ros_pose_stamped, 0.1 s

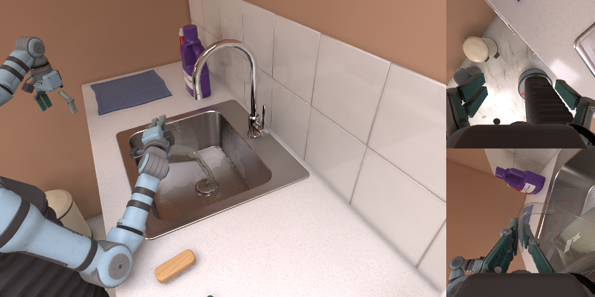R 560 -201 1044, 89 46 -9, 6 -29 -96, 9. L 554 212 1031, 0 0 -100, 0 -100 0, 120. Camera -93 -702 1560, 71 32 -62, 36 -93 -7
right_pose: {position: {x: 0.5598, y: -0.2008, z: 1.0439}, orientation: {x: -0.678, y: 0.289, z: -0.432, w: 0.520}}
right_gripper: {position: 0.0086}
left_pose: {position: {x: 0.5537, y: 0.2117, z: 1.0306}, orientation: {x: 1.000, y: 0.000, z: -0.001, w: 0.000}}
left_gripper: {position: 0.1200}

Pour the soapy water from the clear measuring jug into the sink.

right_pose: {position: {x: 0.5610, y: -0.2095, z: 1.0436}, orientation: {x: -0.665, y: 0.309, z: -0.420, w: 0.535}}
right_gripper: {position: 0.0003}
left_pose: {position: {x: 0.5533, y: 0.2118, z: 1.0309}, orientation: {x: 1.000, y: 0.000, z: -0.001, w: 0.000}}
